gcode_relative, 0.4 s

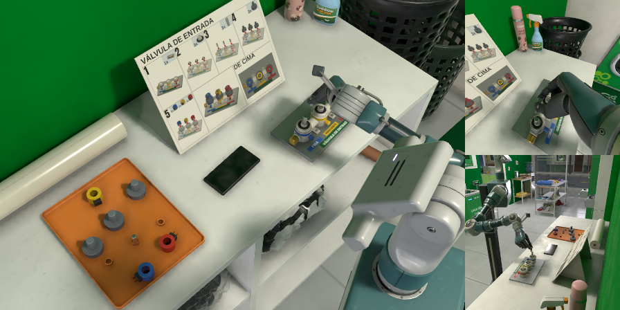R 335 -579 1051, 57 -8 -82, -15 -99 -1, 0, tips 17 36 124, 17 57 126, 7 45 63, -10 43 56, -22 42 51. Base. Camera 147 392 2127, 23 -54 -81, -91 -41 1

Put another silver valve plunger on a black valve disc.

G91 G1 X-17.3 Y-33.3 Z-23.2 A0.1 B-0.3 C-2.8 S0.0
